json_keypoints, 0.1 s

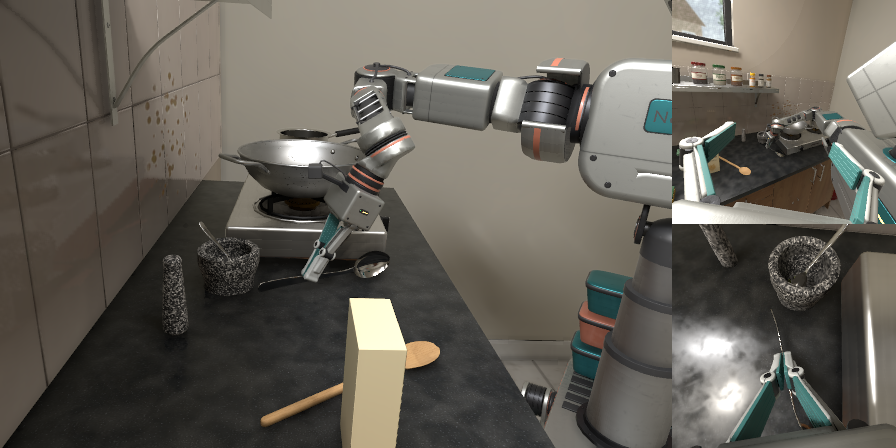R 484 -554 41, 30 -33 -90, -60 -80 10, 2. L 329 90 503, 9 -99 -7, -99 -8 -12, 144. Camera 1188 -79 429, -81 -49 -33, -54 84 6
{"right": {"points": [448.0, -514.8, 148.2, 490.0, -545.9, 39.7, 477.1, -563.1, 41.8]}, "left": {"points": [318.1, 209.3, 511.6, 247.7, 83.4, 493.8, 410.0, 96.8, 512.8]}}

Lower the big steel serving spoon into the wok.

{"right": {"points": [456.8, -483.2, 193.0, 503.6, -515.5, 86.9, 492.0, -531.7, 88.6]}, "left": {"points": [318.4, 209.5, 511.5, 248.0, 83.6, 493.8, 410.3, 97.0, 512.7]}}
